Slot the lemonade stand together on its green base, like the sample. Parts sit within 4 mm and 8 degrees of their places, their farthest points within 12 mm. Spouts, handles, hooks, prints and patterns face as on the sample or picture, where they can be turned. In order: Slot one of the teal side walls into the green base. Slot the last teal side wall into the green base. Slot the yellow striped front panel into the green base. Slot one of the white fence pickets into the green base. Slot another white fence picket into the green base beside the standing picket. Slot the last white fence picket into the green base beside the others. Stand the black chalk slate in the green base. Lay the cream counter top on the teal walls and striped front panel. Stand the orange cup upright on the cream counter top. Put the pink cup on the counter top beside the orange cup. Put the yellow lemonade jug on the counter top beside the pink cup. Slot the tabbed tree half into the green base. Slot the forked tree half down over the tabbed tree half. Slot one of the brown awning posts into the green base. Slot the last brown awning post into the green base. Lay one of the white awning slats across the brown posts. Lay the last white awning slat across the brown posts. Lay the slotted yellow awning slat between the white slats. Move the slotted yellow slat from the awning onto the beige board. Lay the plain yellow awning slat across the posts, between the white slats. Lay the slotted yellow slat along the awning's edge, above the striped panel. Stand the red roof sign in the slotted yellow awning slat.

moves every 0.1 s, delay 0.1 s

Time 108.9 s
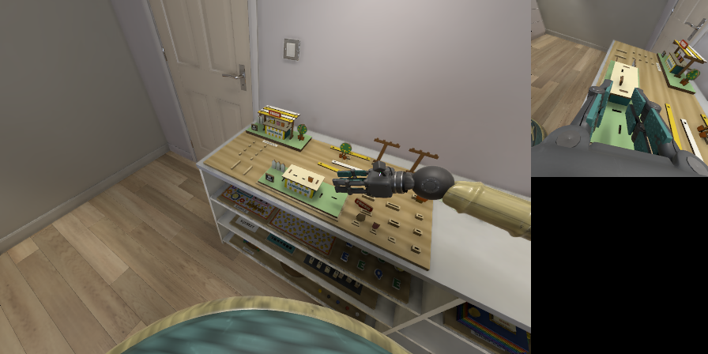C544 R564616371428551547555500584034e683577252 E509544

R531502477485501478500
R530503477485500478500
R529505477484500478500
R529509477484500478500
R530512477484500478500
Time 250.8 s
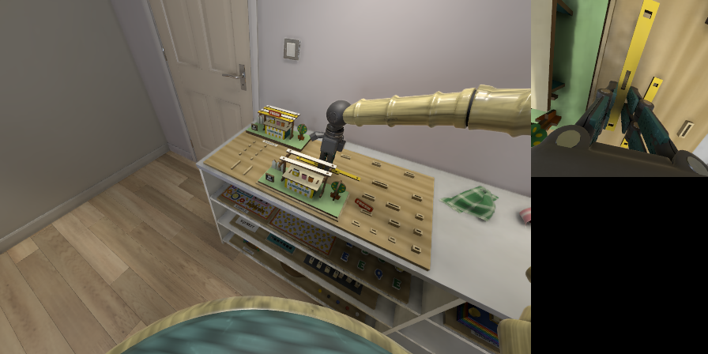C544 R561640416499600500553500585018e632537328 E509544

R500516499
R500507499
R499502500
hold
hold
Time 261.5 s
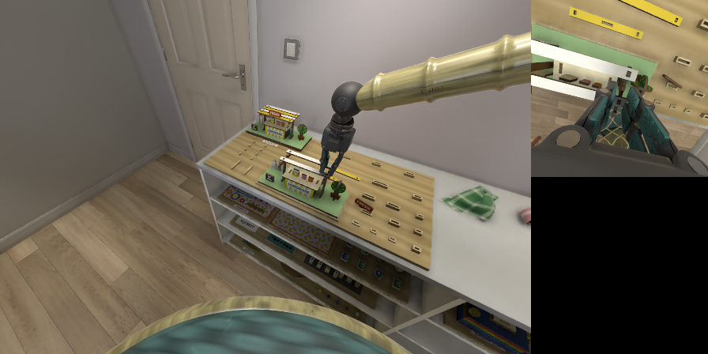C544 R553610383500600500584500446020e630499307 E509544

hold
hold
R503495505500497500514
R508491512500493500500
R517491526500484500500
R525495538500475499500
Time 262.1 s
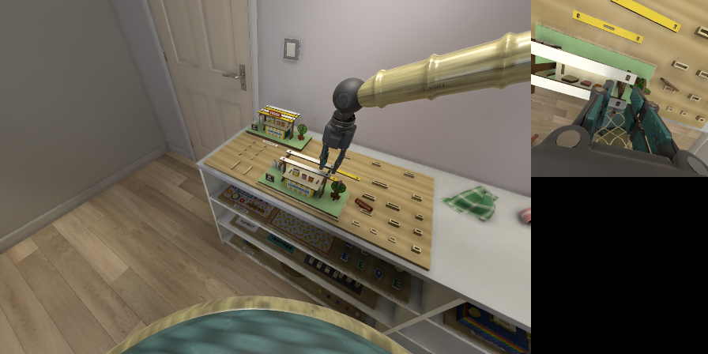C544 R555607387500600500588500453034e632501307 E509544

R528498543500470499500
R527500542500467500500
R525502538500468500500
R523507534500470500500
R519515530501470500500
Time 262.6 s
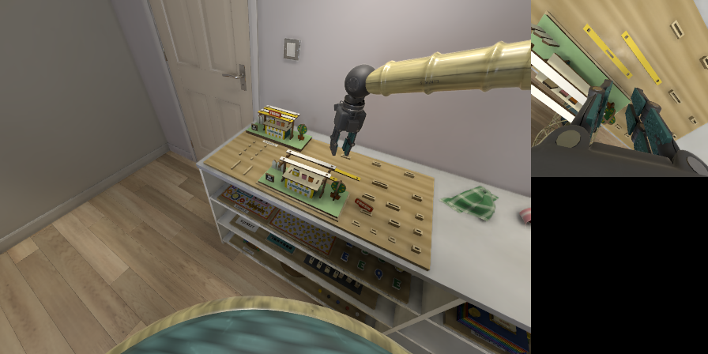C544 R568606407500600499600500503034e635512313 E509544

R518522527501470500500
R515527523501471499500
R511532518501473499500
R507538513501473500500
R506543510501472500500
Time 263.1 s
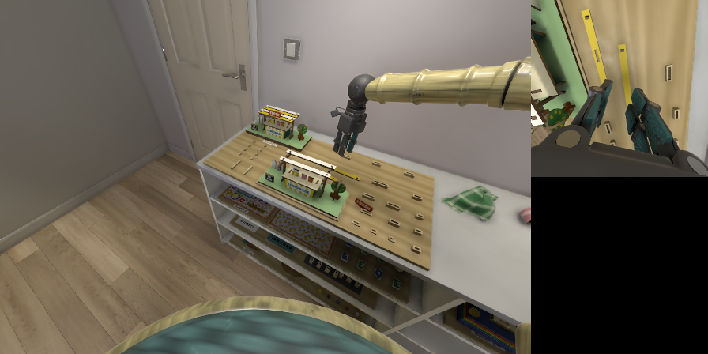C544 R577619420500600499584500554034e635526321 E509544

R504541506501476500500
R501536503500482500500
R500525500500490500500
R500516500501495500500
R500506500
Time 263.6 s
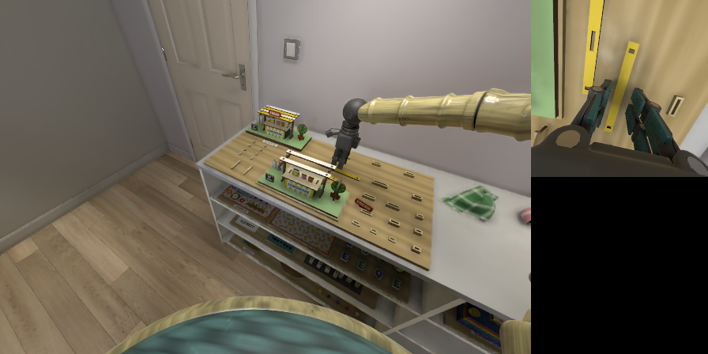C544 R579639423500600499558501581034e636538326 E509544

hold
hold
R499504500500500500494
R499508500
R499511500
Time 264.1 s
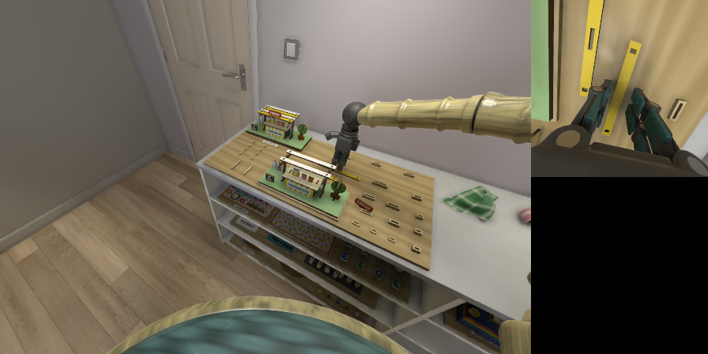C544 R579641424500600500557500582030e636539326 E509544

R499511500
R499509500
R500506500
hold
hold
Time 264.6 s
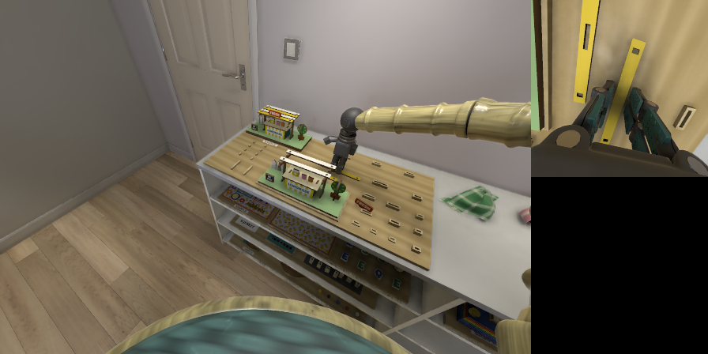C544 R579646423500600500557500582028e636542328 E509544

hold
R499500500500500500484
hold
hold
hold
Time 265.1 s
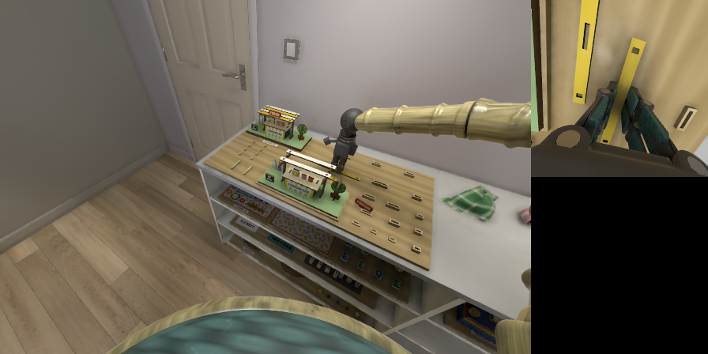C544 R579646424500600500557500582018e636542328 E509544

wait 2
R500487500500500500490
R500472500
R499454500
R498444499
R499439500
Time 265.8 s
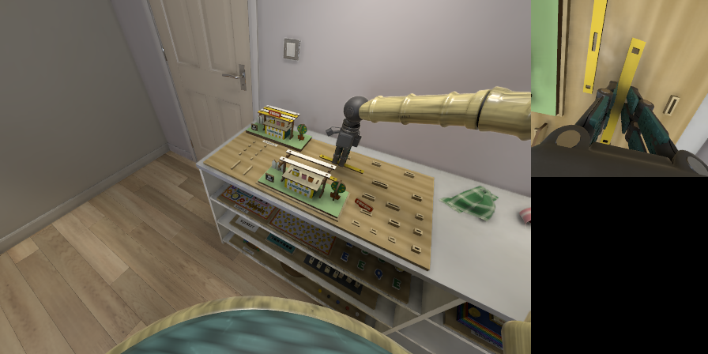C544 R579629424500600500557500582018e636534324 E509544

R498440499
R492450495
R483462490
R469478483500499500500
R456490476500498500500
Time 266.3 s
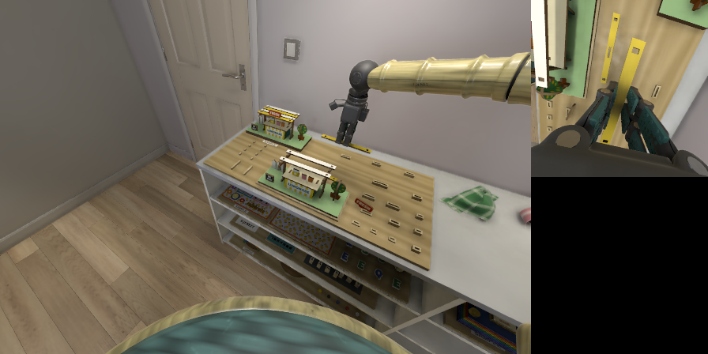C544 R572605419500600500557500582018e635522319 E509544

R448498471
R446500470499499500500
R446500470499498500500
R450501472
R458503476500499501500
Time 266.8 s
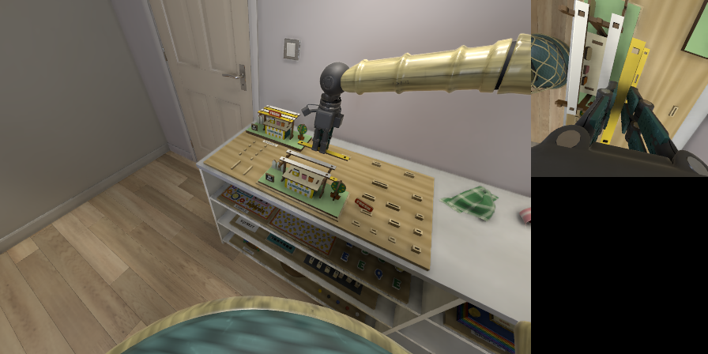C544 R544605404501600500554500584018e627515322 E509544

R468506481
R481510489
R493512496
R499508500
hold
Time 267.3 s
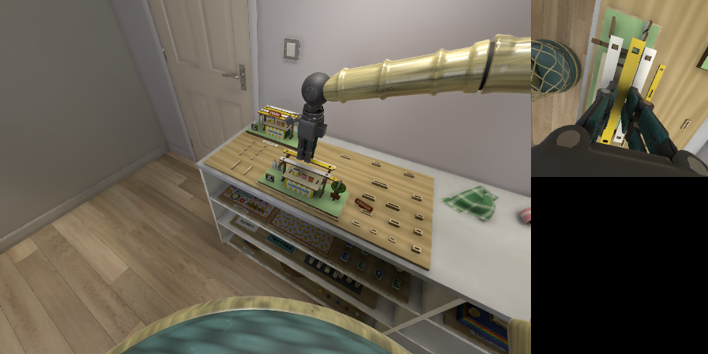C544 R535609398500600500554500584018e624515324 E509544

hold
hold
R500501499500499500500
R500502498499498500500
R500503498
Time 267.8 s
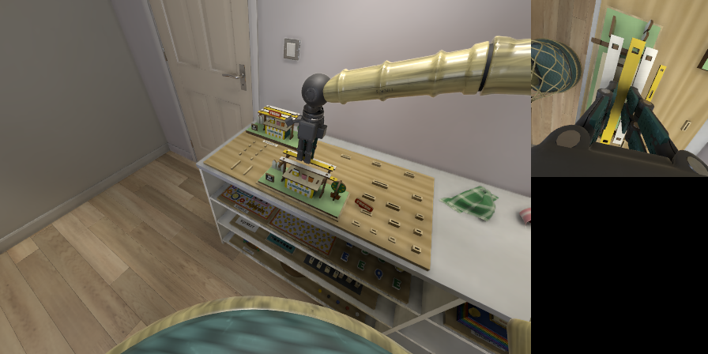C544 R535610398500600500552501585018e624516325 E509544

R500504499
R500505500
R500505500
hold
hold
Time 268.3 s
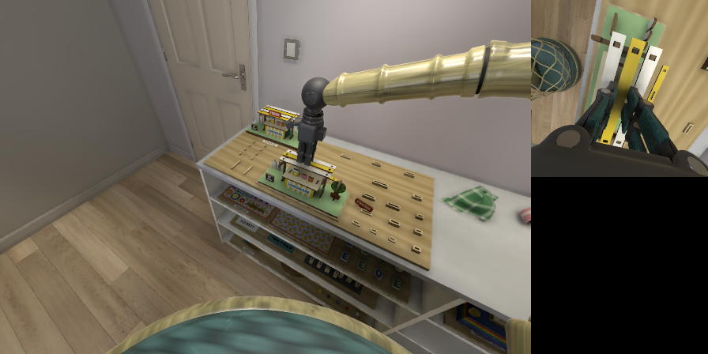C544 R535612398499600499552501585018e624516325 E509544

hold
R500500500500499499510
R500500500500499499508
R499500500500500500500
hold
R500500500
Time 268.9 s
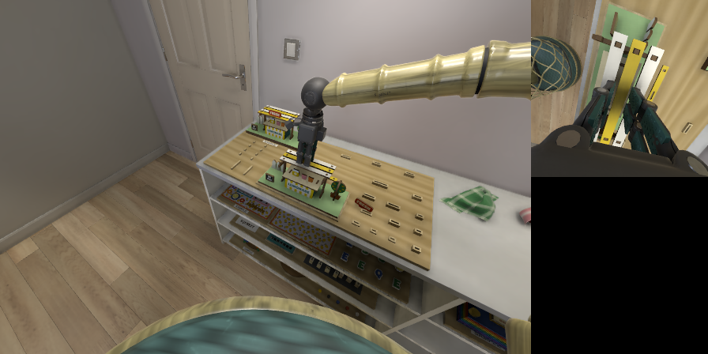C544 R535612398500600499552501585026e624516325 E509544

hold
hold
R502494503500500500508
R506488508
R515488519
R523493530
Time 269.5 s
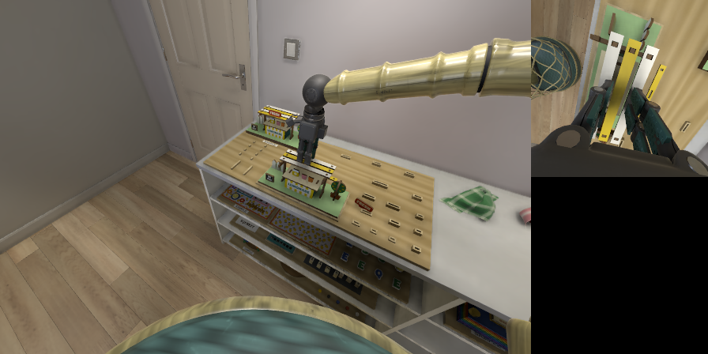C544 R537609400500600500552501586034e624516325 E509544

R525498533
R522502530
R518507524
R514514519501501499500
R511525516
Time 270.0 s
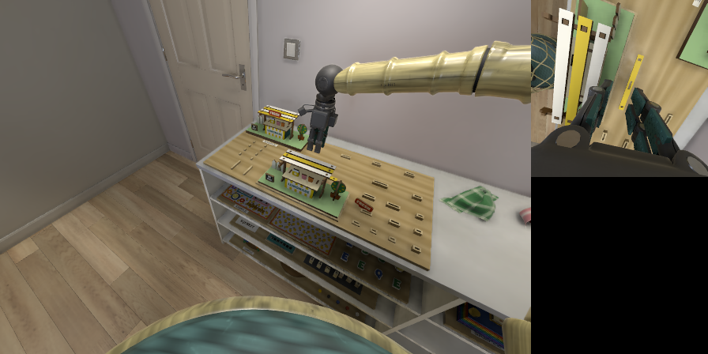C544 R549610416500600499552501585034e625522328 E509544

R509534513
R506543509
R504545506
R502542503
R501534501
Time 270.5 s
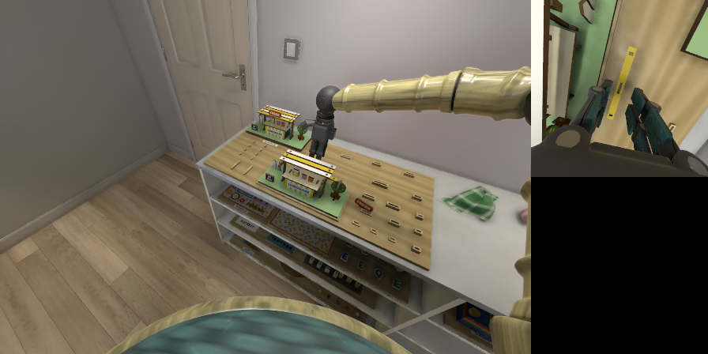C544 R552628421500600499553501585034e624531332 E509544

R500524500
R500515499500501500500
R500507500
hold
hold
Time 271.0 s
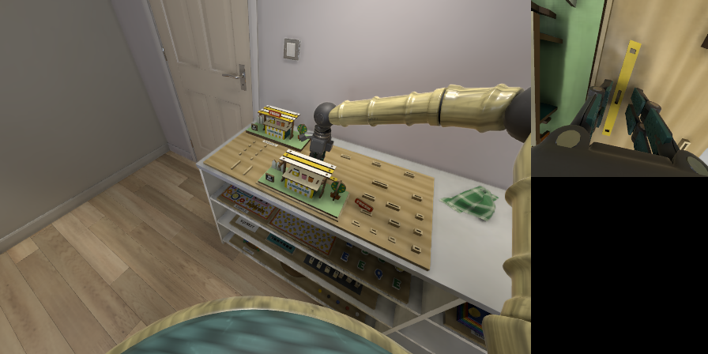C544 R553640421500600499554501584034e623537335 E509544

hold
R499503500500500500494
R499507499
R499511499
R499511500
R499509500
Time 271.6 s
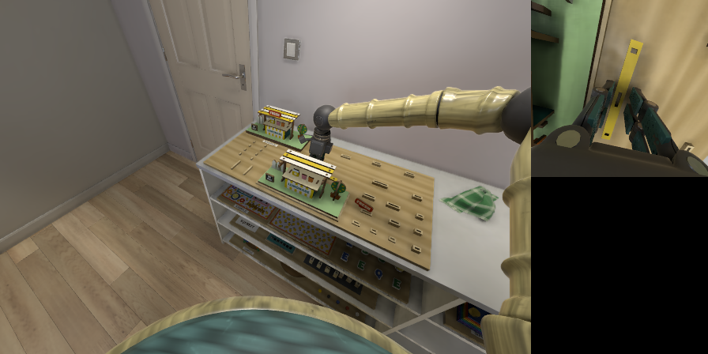C544 R553643421500600499553501584028e623538336 E509544

R499506500
hold
R500500500
hold
hold
R500500500501499500484
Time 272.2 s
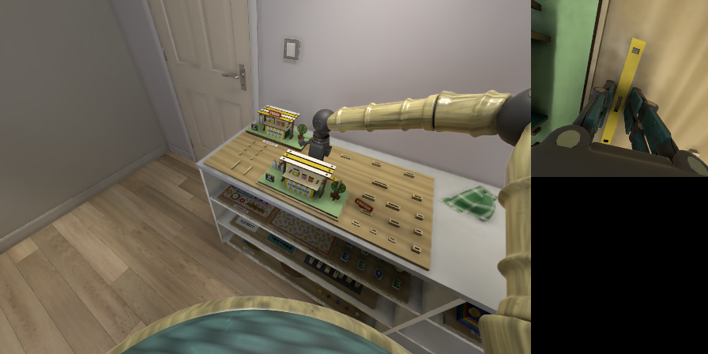C544 R552646421500600499553501584028e623539336 E509544

hold
R500500500500500500500
hold
hold
hold
R499499499500500500490
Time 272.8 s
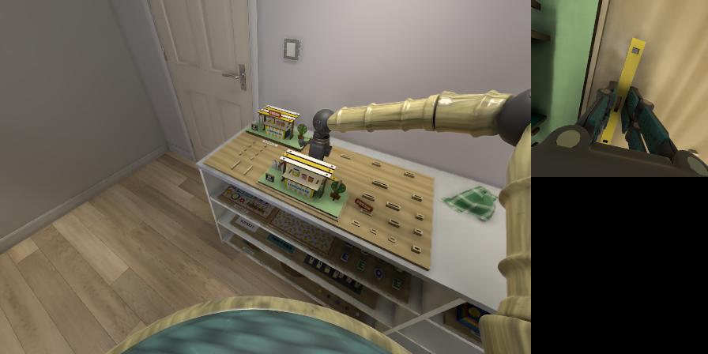C544 R553646421500600500553500585018e623539336 E509544

hold
R500500500
R500500500
hold
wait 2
R500488500
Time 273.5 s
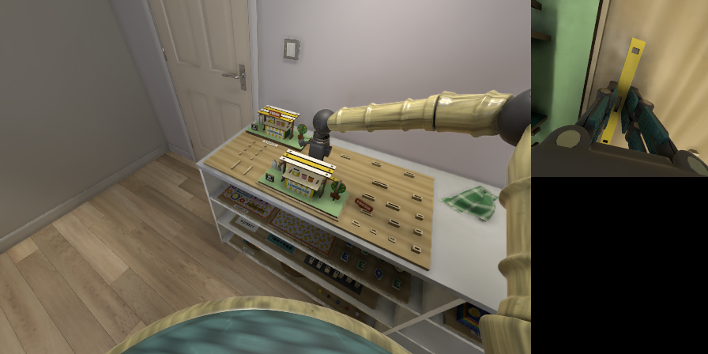C544 R552646421500600500553500585018e623539336 E509544

R499474500
R498457498
R496448495
R495447493
R493452490
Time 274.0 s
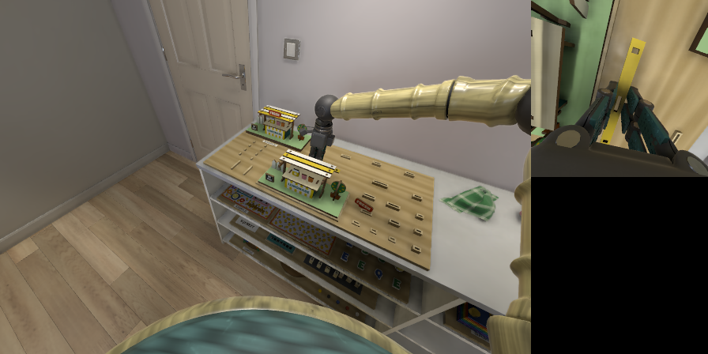C544 R552627420500600500553500585018e624528331 E509544

R490459487
R488466484
R486473481
R483479477
R479486472
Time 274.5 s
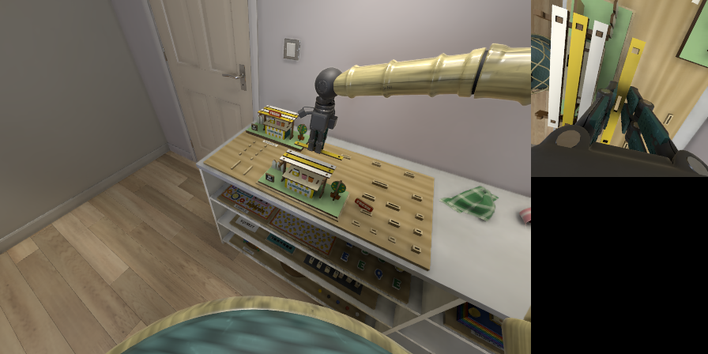C544 R546609413500600500553500585018e625520326 E509544

R475492467
R472498462
R471502460
R475504466
R481506474
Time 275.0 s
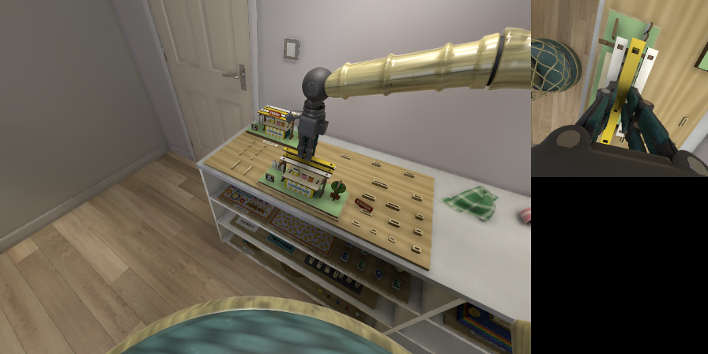C544 R533605394500600501553499585018e624512323 E509544

R489509486
R496510494
R499507498
hold
hold
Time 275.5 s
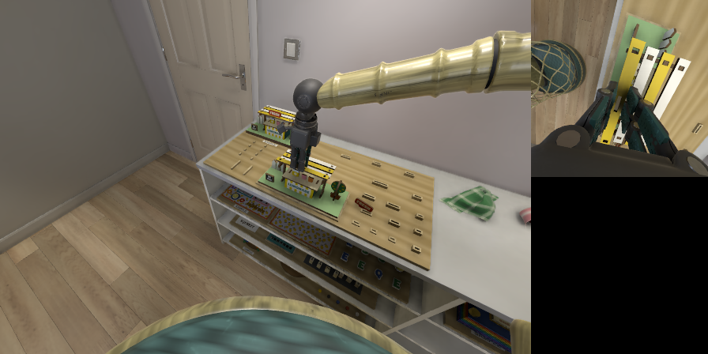C544 R528610387500600500553500585018e623512323 E509544

R500501500
R501502500
R501503500
R501504500
R500505500
